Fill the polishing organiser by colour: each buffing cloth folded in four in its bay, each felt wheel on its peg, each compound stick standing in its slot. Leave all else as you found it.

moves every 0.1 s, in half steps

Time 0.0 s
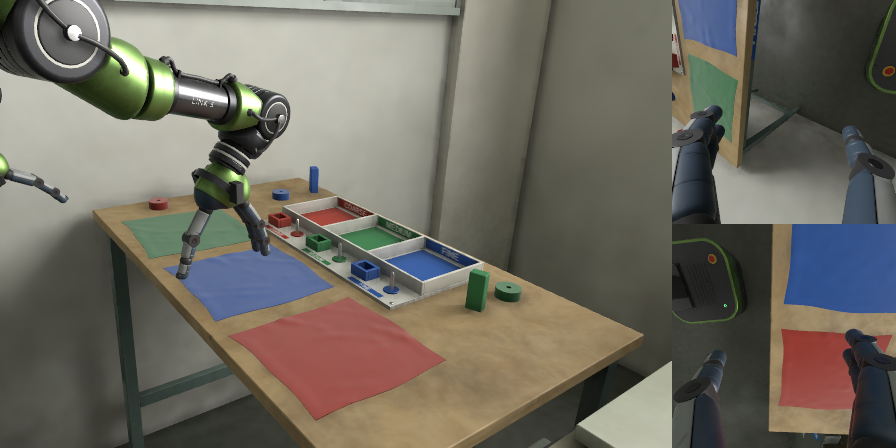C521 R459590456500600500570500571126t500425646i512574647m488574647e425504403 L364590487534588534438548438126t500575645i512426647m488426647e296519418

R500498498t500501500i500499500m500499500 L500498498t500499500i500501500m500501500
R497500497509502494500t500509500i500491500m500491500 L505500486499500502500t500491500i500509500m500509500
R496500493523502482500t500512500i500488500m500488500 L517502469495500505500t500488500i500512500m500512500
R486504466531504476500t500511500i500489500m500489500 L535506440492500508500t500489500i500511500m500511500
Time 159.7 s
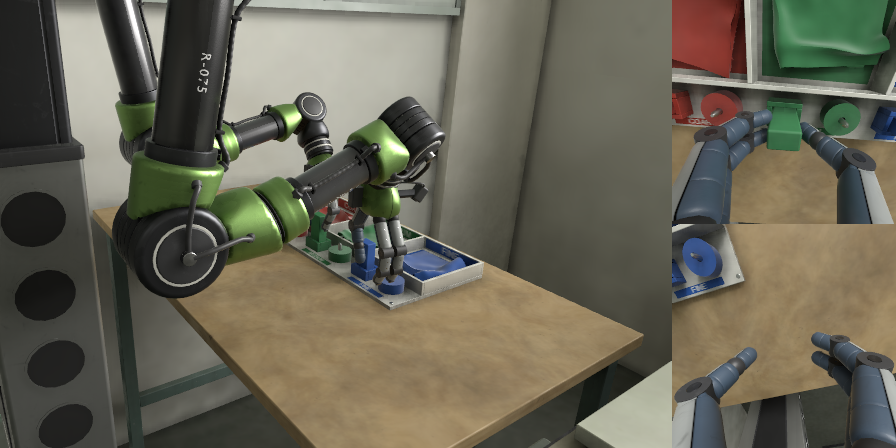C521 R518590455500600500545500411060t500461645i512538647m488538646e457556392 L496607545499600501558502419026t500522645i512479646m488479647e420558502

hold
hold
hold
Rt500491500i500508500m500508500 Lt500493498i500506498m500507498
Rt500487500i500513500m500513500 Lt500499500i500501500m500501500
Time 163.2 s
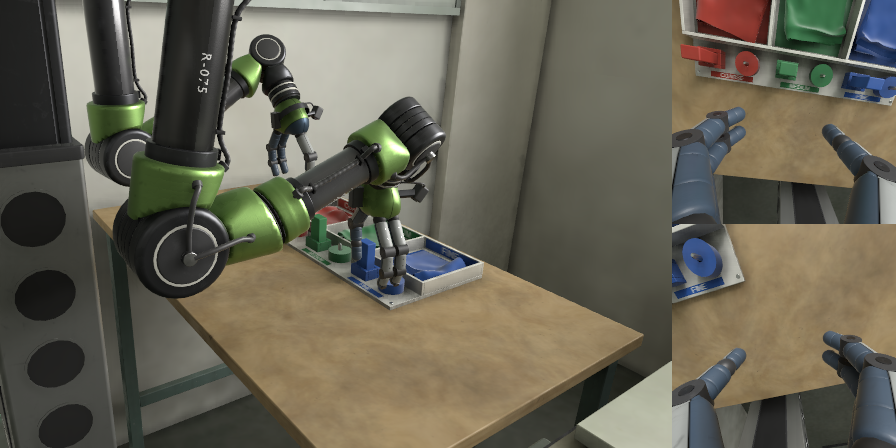C521 R518590455500600500545500411085t500449645i512550647m488550647e457556392 L481576534508600505564499423084t500551645i512450647m488449647e409559492

hold
R498498499
hold
hold
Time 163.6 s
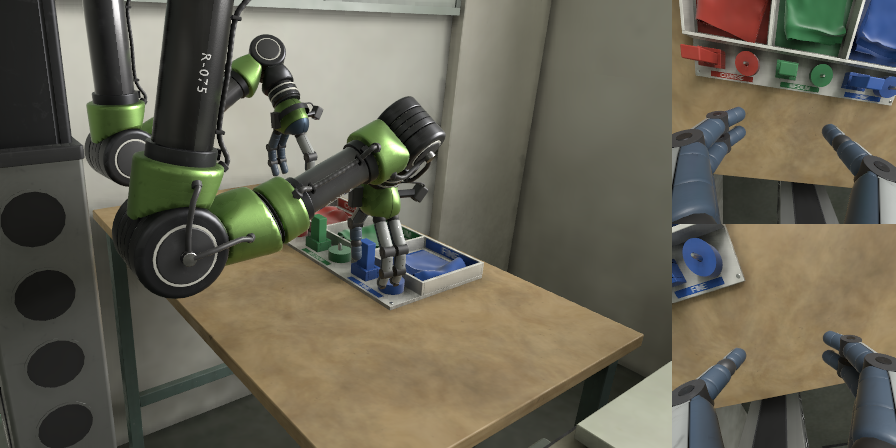C521 R518590455500600500545500411085t500449645i512550647m488550647e457556392 L481576534508600505564499423084t500551645i512450647m488449647e409559492

R498500499
hold
hold
hold
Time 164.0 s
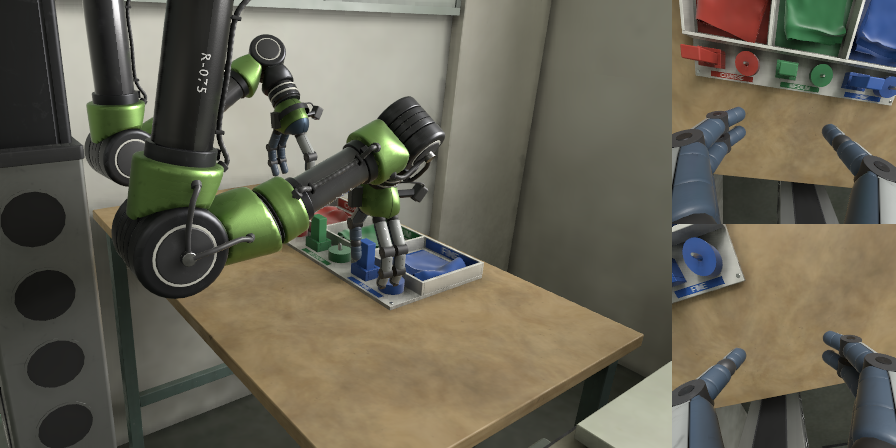C521 R518590454500600500545500411085t500449645i512550647m488550647e457556391 L481576534508600505564499423084t500551645i512450647m488449647e409559492

done
